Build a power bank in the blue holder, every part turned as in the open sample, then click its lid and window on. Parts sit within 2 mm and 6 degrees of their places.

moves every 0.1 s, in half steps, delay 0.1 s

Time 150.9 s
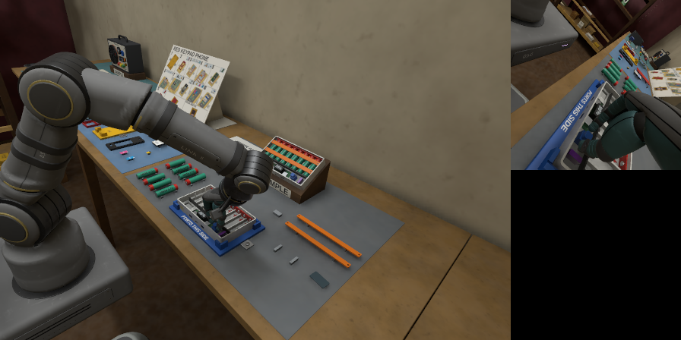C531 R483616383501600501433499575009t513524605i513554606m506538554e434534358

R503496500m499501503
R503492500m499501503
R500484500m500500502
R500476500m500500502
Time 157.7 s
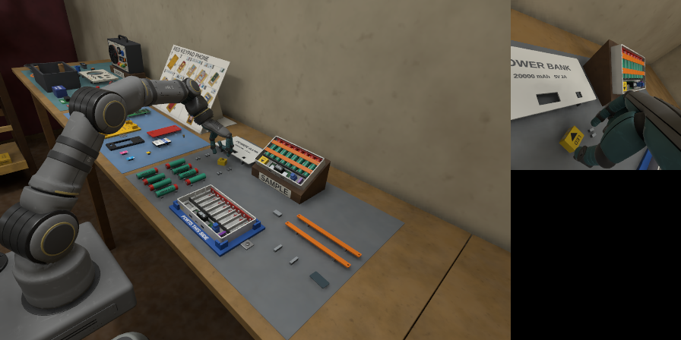C531 R479615468500600500595500468022t513515605i513563606m505537562e421559402

R504530505
R503524500
R502518499
R500512500
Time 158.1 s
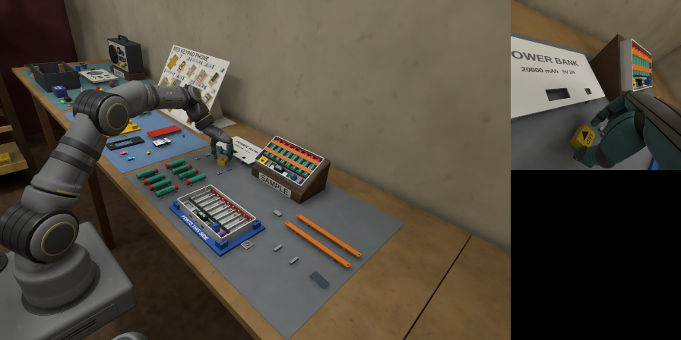C531 R479621469500600500595500468022t513515605i513563606m505537562e422561404

R500506500
hold
R502500499
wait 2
Rt500507500i500493500
hold
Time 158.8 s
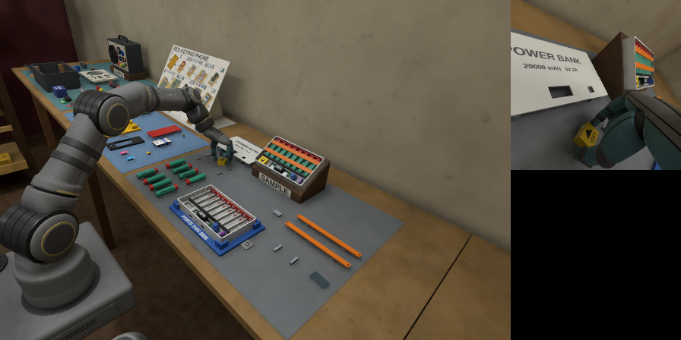C531 R479622469500600500595500468022t513516605i513563606m505537562e422561404

Rt500507500i500493500
Rt500506500i500494500
Rt500503499i500495499
Rt500507498i501492497m500500498
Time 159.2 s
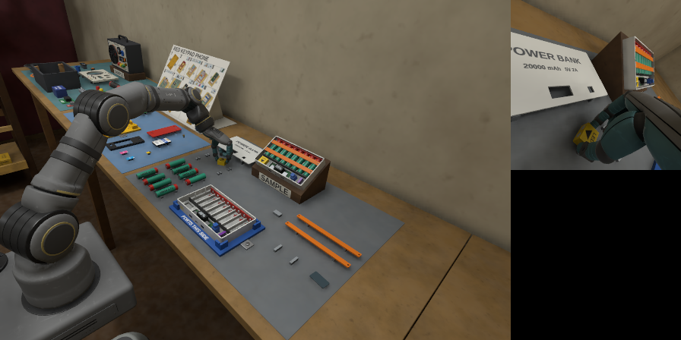C531 R479622469500600500595500468013t513521605i513557606m505536562e422561404

Rt501511497i502488496m500500497
Rt501512497
R502496499t501512497i501489497m500500497
R502492499m500500497
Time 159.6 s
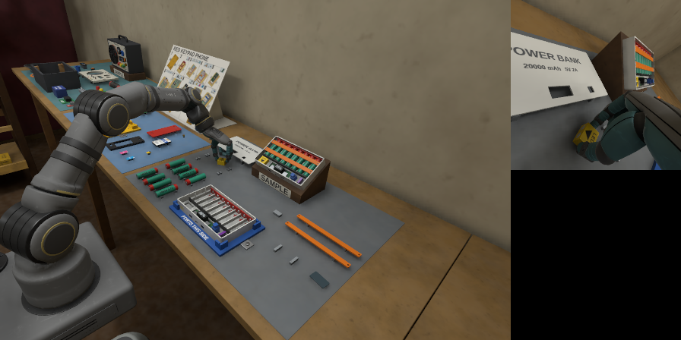C531 R479622469500600500595500468012t513522605i513555605m505537559e422561404

R500484494501496504500
R500476487504486507500m500500497
R497470474504472515500
R495472460505454522500
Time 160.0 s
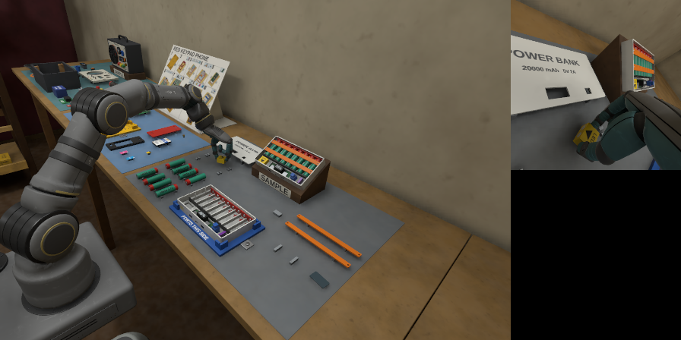C531 R479619468498600501596503473012t513522605i513555605m505537556e422559403

R492476447505438527500m500500498
R491480437503426529500
R490482432502420527500
R489484434499418524500m500501499
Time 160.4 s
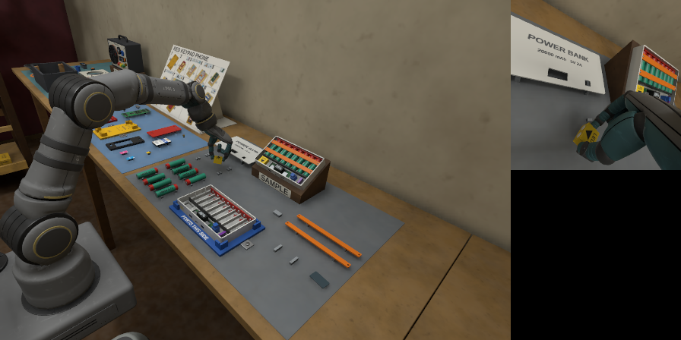C531 R476615457480598498597520516012t513522605i513555605m506537554e421548385

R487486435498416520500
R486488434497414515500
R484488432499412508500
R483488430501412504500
